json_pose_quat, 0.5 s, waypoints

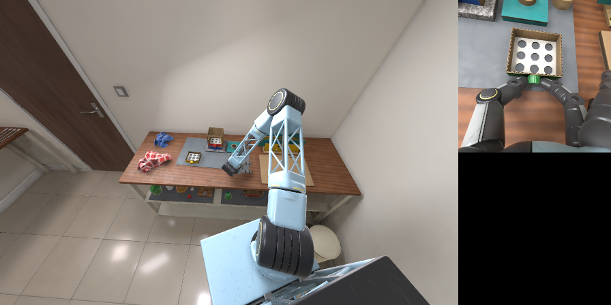R 679 -99 814, 53 -33 -79, -43 -90 9, 19, tips 0 -24 175, 30 123 158, 0 19 177, -30 123 158. Camera 15 178 1779, 63 -22 -74, -32 -95 0
{"arm": {"position": [0.679, -0.099, 0.814], "rotation": [0.112, 0.925, -0.193, 0.308], "gripper": 0.019, "thumb": [0.000, -0.024, 0.175], "index": [0.030, 0.123, 0.158], "middle": [0.000, 0.019, 0.177], "ring": [-0.030, 0.123, 0.158]}}

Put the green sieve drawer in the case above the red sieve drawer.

{"arm": {"position": [0.702, -0.060, 0.876], "rotation": [0.105, 0.935, -0.184, 0.284], "gripper": 0.002, "thumb": [0.000, 0.004, 0.163], "index": [0.030, 0.108, 0.169], "middle": [0.000, -0.021, 0.156], "ring": [-0.030, 0.108, 0.169]}}
